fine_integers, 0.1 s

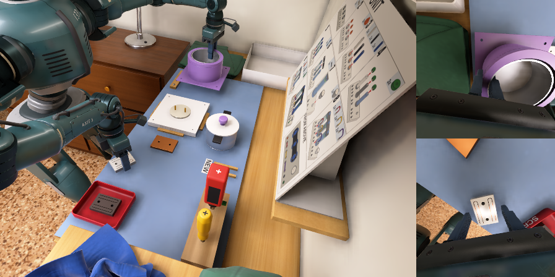R 301 -128 36, 1 0 -100, 82 -57 1, 68. L 427 435 140, -1 1 -100, -19 -98 -1, 14. Base. Camera 662 -543 654, -15 68 -71, 96 28 7
30093,-12836,3565,27836,14518,225,6803,42737,43490,13998,-31202,3040,91,1358,0,0,0

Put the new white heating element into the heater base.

30015,-12829,2841,27832,14532,239,6803,42740,43448,14077,-31260,3053,81,13,-2,-9,-1
